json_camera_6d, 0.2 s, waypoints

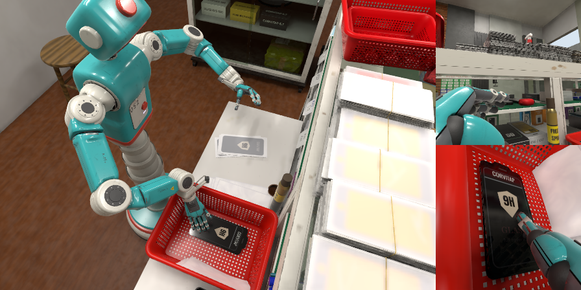R -58 218 889, 10 35 93, 34 87 -37, 17, tips 37 68 49, 17 96 63, 3 95 74, -11 96 65, -26 81 57. L 94 -133 897, -4 95 -30, -78 15 60, 63, tips 10 8 81, 14 -69 82, 3 -70 83, -8 -70 80, -19 -69 68. Camera 876, 0 -58 -82
{"right": {"position": [-0.058, 0.218, 0.889], "rotation": [0.936, -0.350, 0.033, 0.337, 0.867, -0.367], "gripper": 0.017, "thumb": [0.037, 0.068, 0.049], "index": [0.017, 0.096, 0.063], "middle": [0.003, 0.095, 0.074], "ring": [-0.011, 0.096, 0.065], "little": [-0.026, 0.081, 0.057]}, "left": {"position": [0.094, -0.133, 0.897], "rotation": [-0.621, -0.258, -0.740, -0.782, 0.151, 0.604], "gripper": 0.063, "thumb": [0.010, 0.008, 0.081], "index": [0.014, -0.069, 0.082], "middle": [0.003, -0.070, 0.083], "ring": [-0.008, -0.070, 0.080], "little": [-0.019, -0.069, 0.068]}}

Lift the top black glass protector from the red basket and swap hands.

{"right": {"position": [-0.064, 0.231, 0.879], "rotation": [0.935, -0.354, 0.037, 0.343, 0.869, -0.357], "gripper": 0.017, "thumb": [0.037, 0.069, 0.049], "index": [0.017, 0.096, 0.063], "middle": [0.002, 0.094, 0.074], "ring": [-0.012, 0.095, 0.065], "little": [-0.026, 0.081, 0.056]}, "left": {"position": [0.093, -0.133, 0.897], "rotation": [-0.624, -0.256, -0.738, -0.780, 0.152, 0.607], "gripper": 0.063, "thumb": [0.010, 0.008, 0.081], "index": [0.014, -0.069, 0.082], "middle": [0.003, -0.070, 0.083], "ring": [-0.008, -0.070, 0.080], "little": [-0.019, -0.069, 0.068]}}
